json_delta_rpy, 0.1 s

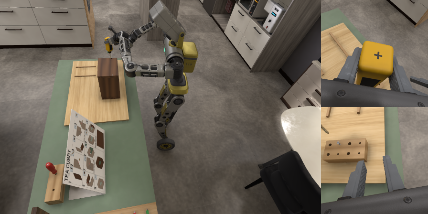R 464 -298 992, 70 23 -67, 31 -95 0, 29. L 546 -175 1150, 64 -53 -56, -64 -77 -1, 42. Base. Camera 297 1195 2019, -12 -63 -77, -99 6 11

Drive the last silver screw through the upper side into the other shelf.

{"left": {"position": {"x": -0.1, "y": -0.1, "z": -6.9}, "grip": 0.29}}
